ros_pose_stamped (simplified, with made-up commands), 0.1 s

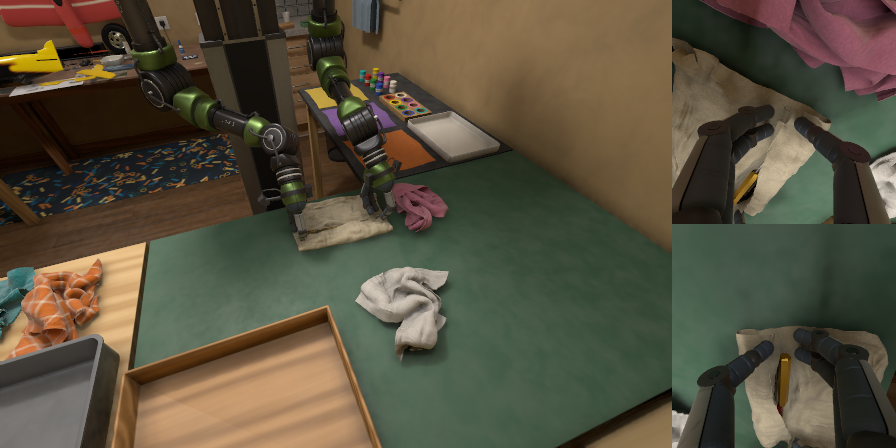R 410 8 25, 9 -1 -100, -100 1 -9, 22, tips 0 -20 145, 12 19 147, -12 19 147. L 420 230 29, 9 0 -100, 94 34 8, 22, tips 0 20 146, 12 -19 146, -12 -18 146. Base. Camera 985 -63 600, -69 21 -70, 32 95 -4
right_pose: {position: {x: 0.4096, y: 0.0079, z: 0.0245}, orientation: {x: -0.704, y: 0.709, z: -0.033, w: 0.029}}
right_gripper: {position: 0.0216}
right_thumb: {thumb_x: 0.0000, thumb_y: -0.0200, thumb_z: 0.1454}
right_index: {index_x: 0.0115, index_y: 0.0187, index_z: 0.1469}
right_middle: {middle_x: -0.0115, middle_y: 0.0187, middle_z: 0.1467}
left_pose: {position: {x: 0.4197, y: 0.2303, z: 0.0294}, orientation: {x: 0.574, y: 0.818, z: 0.025, w: 0.038}}
left_gripper: {position: 0.0216}
left_thumb: {thumb_x: 0.0000, thumb_y: 0.0201, thumb_z: 0.1455}
left_index: {index_x: 0.0115, index_y: -0.0188, index_z: 0.1463}
left_middle: {middle_x: -0.0115, middle_y: -0.0183, middle_z: 0.1463}
base: {forward: 0.0000, left: 0.0000, turn_left: 0.000}

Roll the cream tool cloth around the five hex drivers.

right_pose: {position: {x: 0.4004, y: 0.0081, z: 0.0269}, orientation: {x: -0.704, y: 0.709, z: -0.029, w: 0.025}}
right_gripper: {position: 0.0225}
right_thumb: {thumb_x: 0.0000, thumb_y: -0.0204, thumb_z: 0.1453}
right_index: {index_x: 0.0115, index_y: 0.0192, index_z: 0.1469}
right_middle: {middle_x: -0.0115, middle_y: 0.0192, middle_z: 0.1466}
left_pose: {position: {x: 0.4104, y: 0.2306, z: 0.0317}, orientation: {x: 0.574, y: 0.818, z: 0.020, w: 0.030}}
left_gripper: {position: 0.0224}
left_thumb: {thumb_x: 0.0000, thumb_y: 0.0205, thumb_z: 0.1455}
left_index: {index_x: 0.0115, index_y: -0.0193, index_z: 0.1463}
left_middle: {middle_x: -0.0115, middle_y: -0.0182, middle_z: 0.1463}
base: {forward: 0.0000, left: 0.0002, turn_left: 0.000}
